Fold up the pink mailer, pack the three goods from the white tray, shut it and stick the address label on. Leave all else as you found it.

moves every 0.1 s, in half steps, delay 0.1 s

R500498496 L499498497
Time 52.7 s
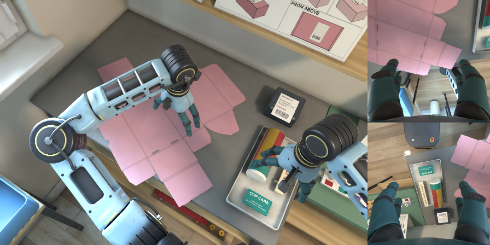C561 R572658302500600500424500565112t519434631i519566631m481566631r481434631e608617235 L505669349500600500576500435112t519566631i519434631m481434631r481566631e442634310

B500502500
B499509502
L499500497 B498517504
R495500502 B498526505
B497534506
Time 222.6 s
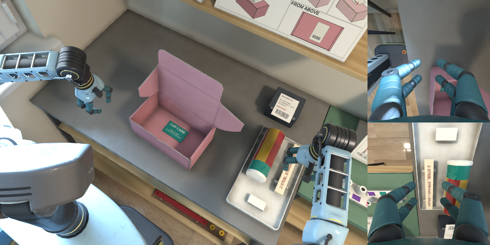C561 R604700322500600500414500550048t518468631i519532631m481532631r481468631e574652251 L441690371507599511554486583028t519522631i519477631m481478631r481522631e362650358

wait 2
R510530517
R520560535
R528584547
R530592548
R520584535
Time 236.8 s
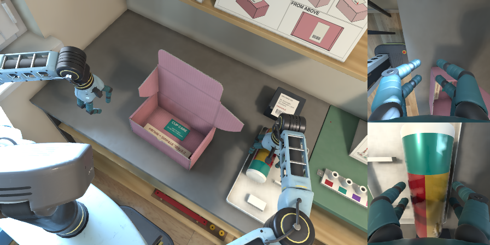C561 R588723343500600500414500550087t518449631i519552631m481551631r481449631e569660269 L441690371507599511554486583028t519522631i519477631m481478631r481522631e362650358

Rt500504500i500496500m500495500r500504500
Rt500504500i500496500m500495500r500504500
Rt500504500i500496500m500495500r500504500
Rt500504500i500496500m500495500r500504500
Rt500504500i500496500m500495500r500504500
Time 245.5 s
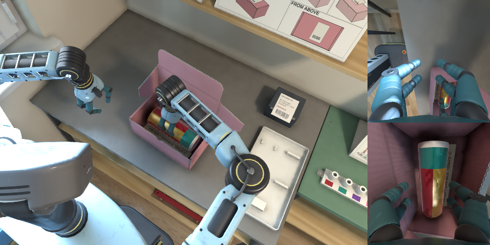C561 R506705364508599511444514419074t518455631i519545631m481545631r481455631e548650296 L440690371508599511554486583028t519522631i519477631m481478631r481522631e362650358

R586456422495500511500
R591466415494500513500
R594472414493500512500
R596474415493500512500e559498404
R600478419493500510500r500499500
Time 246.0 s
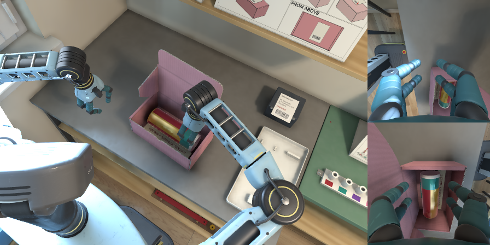C561 R523695350501600510443509418075t518454631i519545631m481545631r481455631e563648280 L441690371508599511554486583028t519522631i519477631m481478631r481522631e362650358

R605482423493500510500
R608486427493500510500 L519504491
R609488429493500510500 L551512478e545474532
R609490440493500510500 L581518468503502499500
R606492456494500508500 L600520460
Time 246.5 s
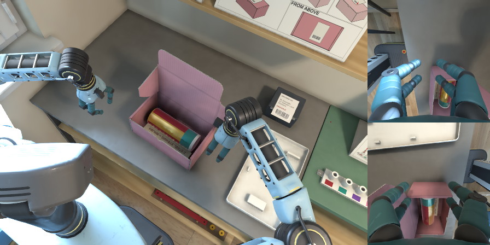C561 R544691335494600506443502418075t518454631i519546631m481545631r481454631e572649260 L443691370507599511554486583028t519522631i519477631m481477631r481522631e364649360

R594494490495500507500 L605522458503504497500
R576494535 L606524456
R536496563 L603532457502504496500
R482498571 L599542458503502493500
R454498556 L582552461505502493500e593498523
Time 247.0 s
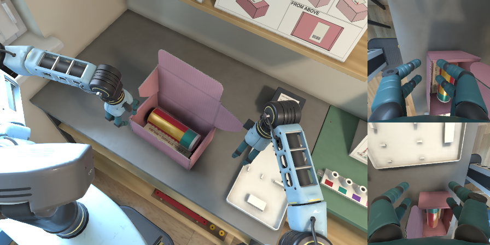C561 R562689335488599503443496418075t518454631i519546631m481545631r481454631e573649259 L465696362508599513556485582028t519522631i519477631m481477631r481522631e386642371

R458498532 L556556472
L529556482
L515556491502500496500
L506548496
hold
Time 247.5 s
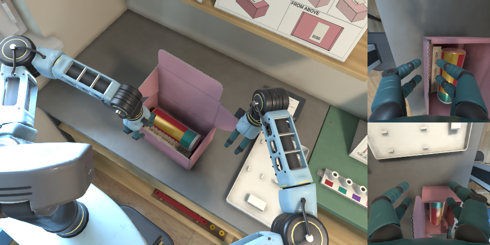C561 R556689342489599503443496418075t518454631i519546631m481545631r481454631e570649266 L476707358510598515556482581029t519522631i519477631m481477631r481522631e399644374

hold
hold
L498500499t500495500i500505500m500505500r500495500
hold
Lt500495500i500505500m500505500r500495500
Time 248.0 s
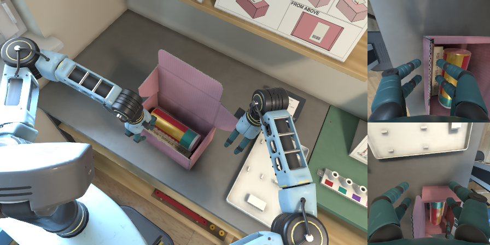C561 R556689343489599503443496418075t518454631i519546631m481545631r481454631e570649266 L477711358511598516556481581027t519521631i519478631m481478631r481522631e400645374

Lt500495500i500505500m500505500r500495500
Lt500495500i500505500m500505500r500495500
Lt500495500i500505500m500505500r500495500
Lt500495500i500505500m500505500r500495500
Lt500495500i500505500m500505500r500495500
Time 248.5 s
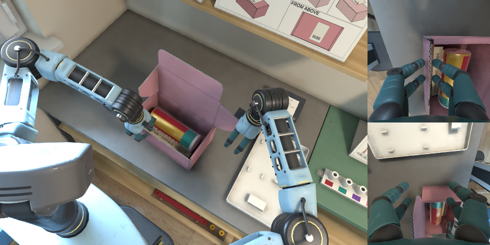C561 R556689343489599503443496418075t518454631i519546631m481545631r481454631e570649266 L477711358511598516556481581011t519513631i519486631m481486631r481514631e400646374

Lt500495500i500505500m500505500r500495500
Lt500495500i500505500m500505500r500495500
Lt500496500i500501500m500501500r500495500
Lt500495497i500508496m500508496r500493496
Lt500487492i500522487m500522487r500480488
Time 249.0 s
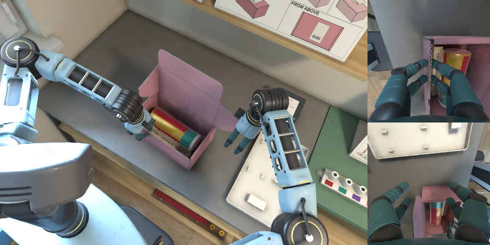C561 R556689343489599503443496418075t518454631i519546631m481545631r481454631e570649266 L477711358511598516556481581001t519507632i519490632m481490632r481508632e400645374

Lt500479486i500533477m500533477r500470478
Lt500478486i500534476m500534476r500469477
Lm500533477
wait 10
R496498498 L498496499
hold
hold
hold
R476500474503500497500
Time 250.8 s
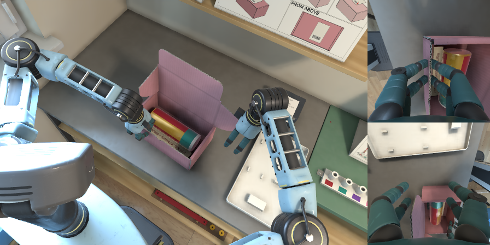C561 R556689343489599503443496418075t518454631i519546631m481545631r481454631e570649266 L477711358511598515556481581000t519506630i519493630m481493630r481506630e400646374

R454502454506500496500
R435504439509500493500
R424506439512500492500e513498449
R415508450512500492500
R410508466512500492500r500503500
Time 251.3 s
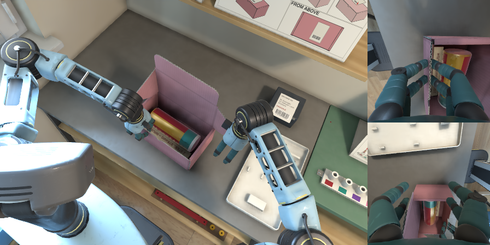C561 R545690334494599509442504418075t518454631i519546631m481545631r481452631e573649258 L477711358510598515556482581000t519506630i519493630m481493630r481505630e399646374

R405508487513500490500
R405506507515498491500r500504500
R411504529516498489500r500504500
R421502547517498490500r500504500
R434500563517498490500r500504500
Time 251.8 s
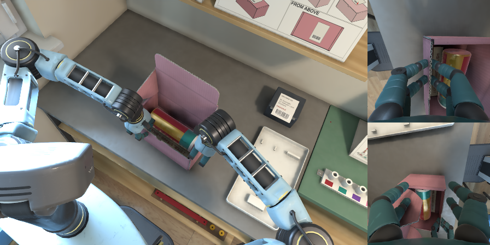C561 R527692334502598519443517419075t518454631i519546631m481545631r481453631e572648261 L477711358510598515556482581000t519506630i519493630m481493630r481505630e400645374

R449500574518498488500
R466502583518500488500
R484506587518500488500
R503508584518500488500r500499500e475496544
R518508573516500489500
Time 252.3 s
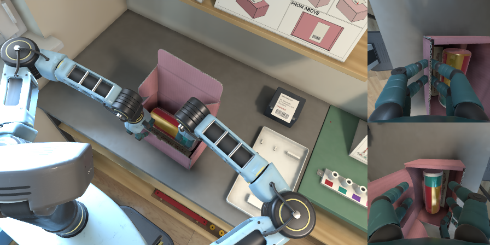C561 R519693351509595531445530422075t518454631i519546631m481545631r481458631e565647276 L477711358510598515556481581000t519506630i519493630m481493630r481506630e400645374

R520506550512500492500r500497500
R511502520506500496500
R490496478499500502500r500496500
R472490444492500508500r500495500
R461488420487500510500
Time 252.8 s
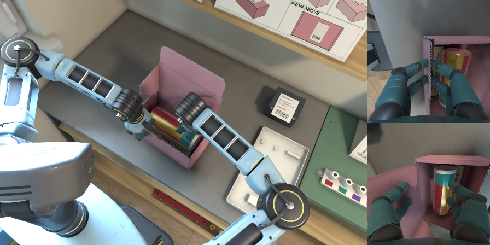C561 R520693356512593535446536424075t518454631i519546631m481545631r481457631e563646279 L477711358511598515556481581000t519506630i519493630m481493630r481506630e400645374

R459488408484500511500r500496500
R461482405485500509500
R465476409487500510500
R474480434
Rr500501500
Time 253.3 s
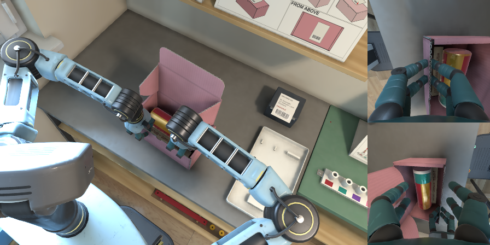C561 R512690339506596527444526421075t518454631i519546631m481545631r481453631e566645274 L477711358511598515556481581000t519506630i519493630m481493630r481506630e400645374

hold
R499498493r500502500
hold
hold
hold
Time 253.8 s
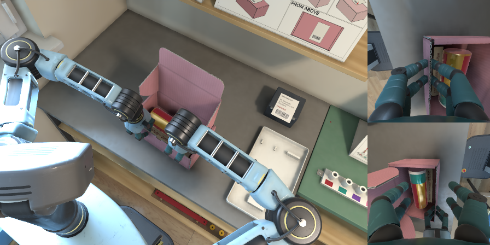C561 R511689336505597526444524421075t518454631i519546631m481545631r481454631e567645273 L477711358511598515556481581000t519506630i519493630m481493630r481506630e400645374

hold
R499458508500500496500t500512500i500489500m500489500r500512500
R497418518502502490500
R493388525504502486500t500512500i500489500m500489500r500511500
R494378530504502486500t500512500i500488500m500488500r500512500e461432529
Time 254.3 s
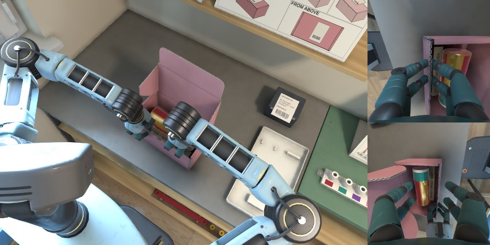C561 R511681338508596526444526421057t518464631i519537632m481537631r481463631e565642274 L477711358510598515556481581000t519506630i519493630m481493630r481506630e400645374

R500380539504502486500t500512500i500488500m500488500r500512500
R506386551503502488500t500510500i500488500m500488500r500512500
R514394563502502490500i500494500m500494500r500506500e449438528
R521400572501502492500t500501499i500498499m500498499r500502499e443436526
R528410577503502493500t500505499i500492498m500493498r500507498e440444528
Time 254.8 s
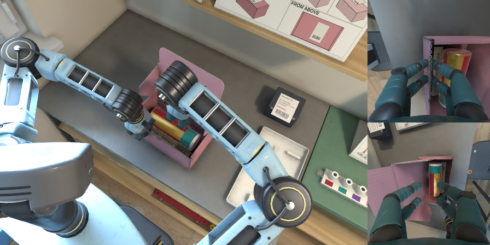C561 R513658348516595527446531422029t518478631i519524632m481523631r481477631e556629281 L477711358510598515556481581000t519506630i519493630m481493630r481506630e400645374

R531420579505502493500t501500500i500499500m500499500r500501500
R537440577t500503500i500494499m500494499r500506499
R542458575t500499501i500501501m500500501r500499501
R544470574503500497500
R544476569
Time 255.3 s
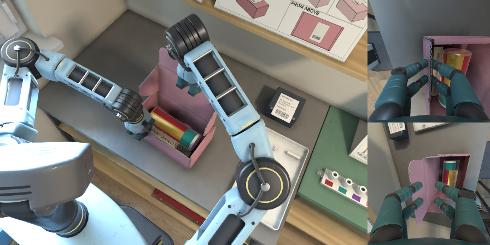C561 R519644365519594527446533423023t519480631i519520631m481519631r481480631e545621287 L477711358510598515556481581000t519506630i519493630m481493630r481506630e400646374

R532484547i500501500m500501500r500499500
R520492524
hold
hold
hold
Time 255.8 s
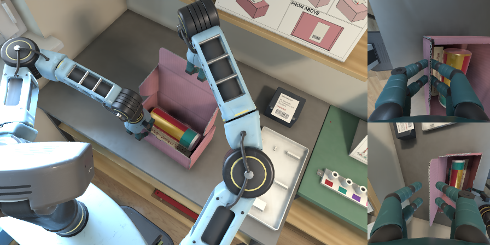C561 R524642373519594528446534423025t519479631i519521631m481521631r481479631e538621291 L477711358511598515556481581000t519506630i519493630m481493630r481506630e400646374

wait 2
R500516500
R501532503
R501544503500498500500
R503548503
R502550501
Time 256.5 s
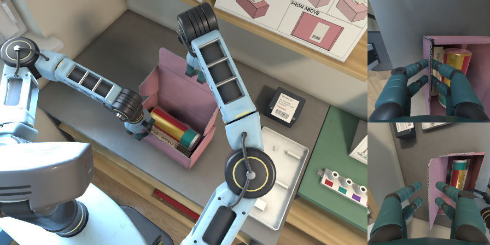C561 R524646373520594528446534423025t519479631i519521631m481521631r481479631e540622291 L477711358511598515556481581000t519506630i519493630m481493630r481506630e400646374

R502546501
R502534501
hold
hold
Rt500506500i500495500m500495500r500505500
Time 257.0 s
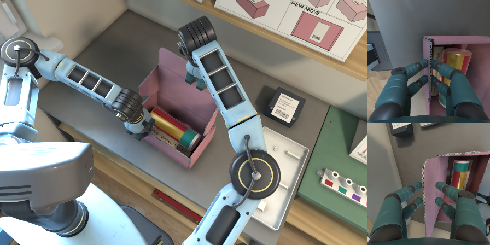C561 R525654374519594528447534423025t519479631i519521631m481521631r481479631e543626292 L477711358511598515556481581000t519506630i519493630m481493630r481506630e400646374

hold
Rt500506500i500495500m500495500
Rt500506500i500495500m500495500r500505500
Rt500506500i500495500m500495500r500505500
Rt500506500i500495500m500495500r500505500
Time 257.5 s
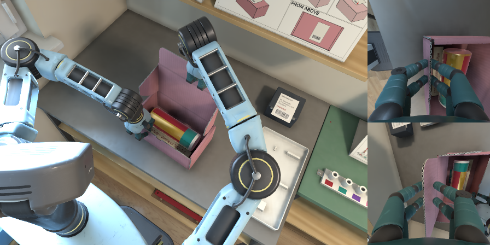C561 R525654375519594528447534423013t519487631i519516631m481515631r481484631e543626292 L477711358511598515556481581000t519506630i519493630m481493630r481506630e400646374

Rt500506500i500495500m500495500r500505500
Rt500505500i500495500m500495500r500505500
Rt500501500i500495500m500495500r500505500
Ri500500499m500500499r500505500
Rt500503499i500498499m500498499r500503500
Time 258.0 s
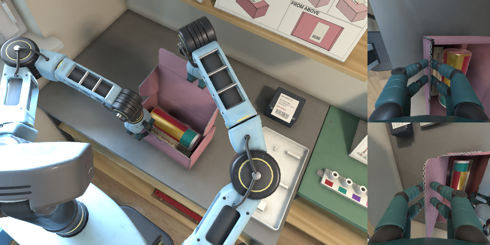C561 R525654374519594528447534423002t519492632i519510632m481510632r481491631e543626292 L477711358511598515556481581000t519506630i519493630m481493630r481506630e400646374

Rt500513494i500485493m500485493r500513493
Rt500521489i500471484m500471484r500525484
Rt500525483i500463474m500464474r500533475
R498498495503500499500t500525484i500465475m500465475r500532476
R492498483513500490500m500466476 L499498497
R483500473525500482500i500466476 Li500532478m500532478r500469477
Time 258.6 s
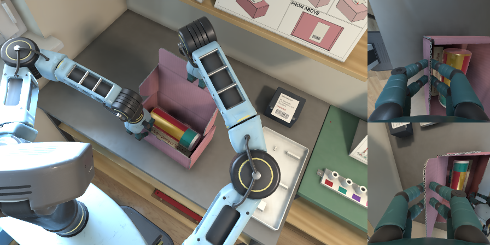C561 R525655374519594528447534422000t519495631i519508631m481507630r481494630e543626292 L477711358511598515556481581000t519506630i519493630m481493630r481506630e400646374

R478504464534500478500
R477506462537500475500
R478510464538500473500
R480512470538500473500
R483516473538500473500
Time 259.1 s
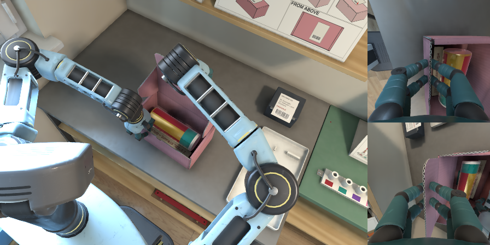C561 R521655369533582547454558432000t519495631i519508631m481507630r481494630e550624284 L477711358511598515556481581000t519506630i519493630m481493630r481506630e399646374

R484518476540500474500
R486520477540500474500
R486524477538500473500i500467477m500468478
R489526480538500473500
R490528483538500473500
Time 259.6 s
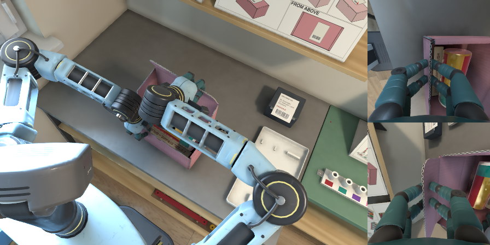C561 R518657364546558567467581452000t519494631i519507630m481507630r481493631e553623280 L476711358511598515556481581000t519506630i519493630m481493630r481506630e400646374

R493530486540500474500e487500516
R494530489539502475500e482500523
R496532489537500475500e475502528
R497532492537500475500e466498533
R498532495538500473500e453492538
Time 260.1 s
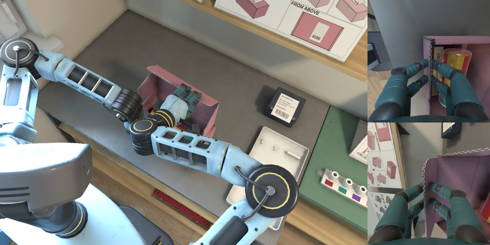C561 R516662362554528579484596477000t519494631i519507630m481507630r481494631e550623283 L476711358511598515556481581000t519506630i519493630m481493630r481506630e400646374

R500528496537500475500t500519489i500475485m500475485r500526483e441486540
R498510495528500481500t500507497i500491496m500491496r500510496e452480525
R497488492513500490500t500499500i500501500m500501500r500499500e466470503
R496464489500502500500t500497500i500503500m500503500r500497500e481456479
R493446486491502507500t500496500i500505500m500505500r500496500e498454460
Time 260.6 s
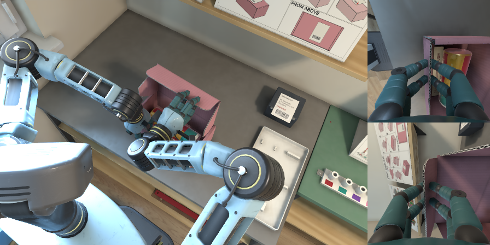C561 R515665361556502583499600498000t519493632i519508631m481508631r481492631e541619288 L476711358511598515556481581000t519506630i519493630m481493630r481506630e400646374

R491432485487500510500t500483499i500518500m500518500r500484499e510458452
R491422485488500508500t500475498i500532499m500532499r500471498e516464448
R495414487491500507500t500474498r500473498e515468450
R499412493493500506500t500487500i500513500m500513500r500486500e514474454
R507416505t500497500i500501500m500501500r500498500e513480460
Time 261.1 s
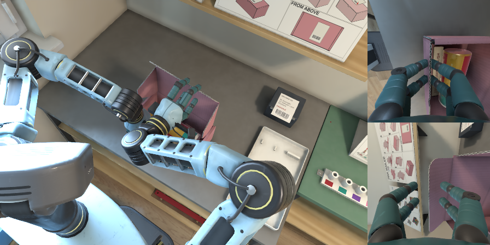C561 R514652359556511582494599491051t519468631i519534631m481534631r481467631e542611279 L476711358511598515556481581000t519506630i519493630m481493630r481506630e400646374

R514424519e511488470
R528446536t500502500e511498485
R536468548500500500500i500498500m500498500e510508498
R531486539
hold
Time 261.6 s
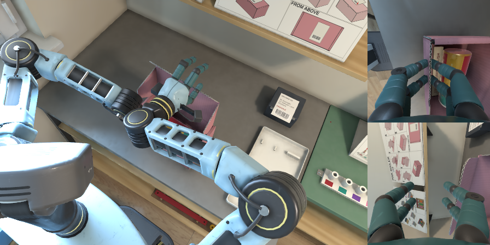C561 R518638364556514582492599488055t519465631i519536631m481536631r481465631e544608274 L477711358511598515556481581000t519506630i519493630m481493630r481506630e400646374

hold
hold
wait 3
R502500496
hold
hold
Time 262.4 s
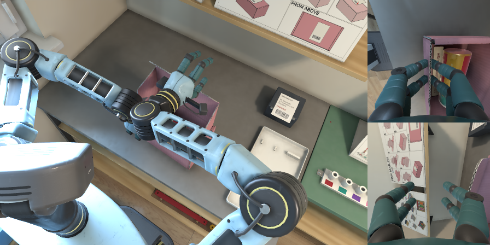C561 R520637367556514582492599488054t519465631i519535631m481535631r481465631e545609274 L477711358511598515556481581000t519506630i519493630m481493630r481506630e400646374

R499500497
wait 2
R497516492
R493534486
R488546482
R485550478
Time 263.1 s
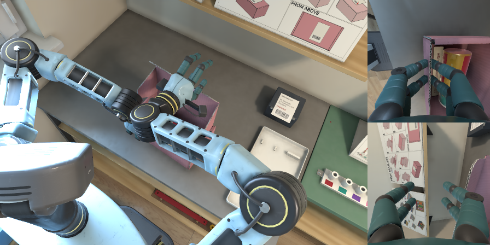C561 R520640366556514582492599488054t519465631i519535631m481535631r481465631e545610275 L477711358511598515556481581000t519506630i519493630m481493630r481506630e400646374

R483550473
R482552471
R482554471i500503501m500503501e489506521
R483556473t500497500i500507501m500507501r500497500
R485554478497500503500i500509501m500509501
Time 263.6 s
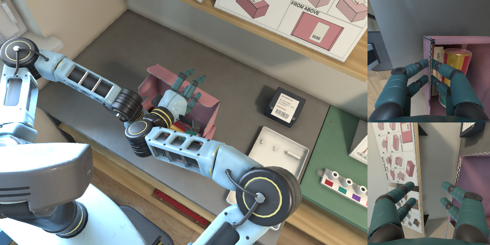C561 R516650361556514582492599489051t519465631i519532631m481532631r481465631e544612278 L476711358511598515556481581000t519506630i519493630m481493630r481506630e400646374

R491552485491500505500t500497500i500509500m500509500
R497542492482500512500i500508500m500508500
R501532498472500519500t500496500i500510499m500510499r500496500
R506520502466500524500i500509499m500510499
R508516506462500527500i500509499
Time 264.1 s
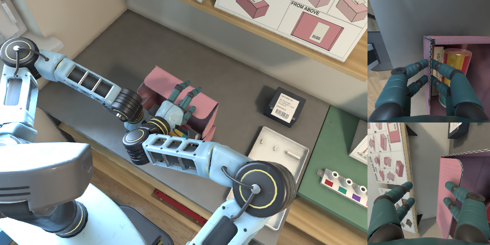C561 R514660359555524580487597480062t519461631i519540631m481540631r481462631e544614281 L476711358511598515556481581000t519506630i519493630m481493630r481506630e400646374

R509510508462500527500i500507500m500507500
R510510511462500527500t500498500i500507500m500507500r500497500
R510510511462500527500t500498500e517512492
R510510513462500527500e512512497
R510510513462500527500i500503500
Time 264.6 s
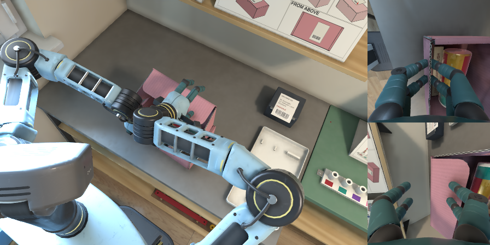C561 R516663360548554569469584455073t519458631i519546631m481546631r481458631e549617278 L476711358511598515556481581000t519506630i519493630m481493630r481506630e400646374

R512510514462500527500m500503500
R512512514462500527500i500501500m500502500
R510514513464498528500i500500501m500501500
R510516513464498528500i500499500m500500501
R510516511464500528500t500502500i500496500m500496500r500502500
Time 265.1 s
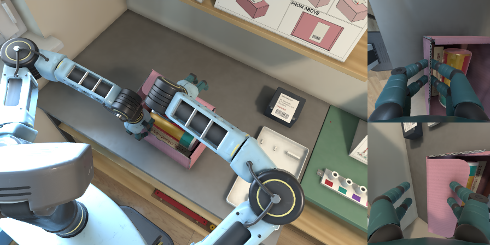C561 R517666363535580550455561434074t519457631i519547631m481547631r481457631e551621280 L476711358511598515556481581000t519506630i519493630m481493630r481506630e400646374

R509518510462500527500i500496500m500495500
R507518509462500527500i500496500m500495500
R508518508463500525500t500503500i500496500r500505500
R505520504466500524500t500508500i500490500m500490500r500512500
R498520495478500516500t500517498i500477497m500477497r500525496
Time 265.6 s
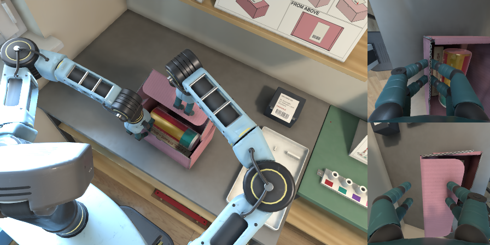C561 R519670365517595525446530421067t519459631i519542631m481543631r481459631e549626286 L476711358511598515556481581000t519506630i519493630m481493630r481506630e400646374

R490520483t500526495i500463491m500463491r500537490
R485518474t500528492i500460486m500460486r500539485
R482520471501500498500t500494502i500506502m500506502r500492502
R482520471503500497500t500484504i500519505m500520505r500482504
R479522467t500480505i500527507m500528507r500478505
